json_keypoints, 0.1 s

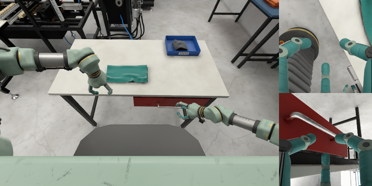R 433 -270 777, 46 48 -75, -44 85 28, 42, tips 0 -29 147, 25 14 146, -25 15 146. L 471 201 954, 10 0 -100, 100 0 10, 60, tips 0 38 146, 33 -19 146, -33 -19 146. Base. Head 0 57. Camera 95 -1 1506, 54 0 -84, 0 -100 0
{"right": {"points": [378.2, -327.5, 866.7, 446.7, -296.0, 768.3, 419.8, -243.2, 785.9], "thumb": [0.0, -28.9, 146.8], "index": [25.0, 14.2, 146.4], "middle": [-25.0, 14.7, 146.3]}, "left": {"points": [459.2, 201.2, 1073.8, 510.8, 201.0, 958.3, 431.1, 201.2, 950.5], "thumb": [0.0, 38.0, 146.2], "index": [33.2, -19.1, 146.4], "middle": [-32.9, -18.8, 146.4]}, "base": [0.0, 0.0, 0.000], "head": [0.000, 1.000]}

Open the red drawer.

{"right": {"points": [377.9, -327.5, 856.9, 449.8, -295.8, 761.0, 423.1, -242.5, 778.8], "thumb": [0.0, -28.7, 146.8], "index": [24.9, 15.0, 146.8], "middle": [-25.2, 14.9, 146.4]}, "left": {"points": [459.0, 201.2, 1073.5, 510.7, 201.0, 958.0, 430.8, 201.2, 950.2], "thumb": [0.0, 38.1, 146.2], "index": [33.3, -19.2, 146.4], "middle": [-33.0, -18.8, 146.4]}}
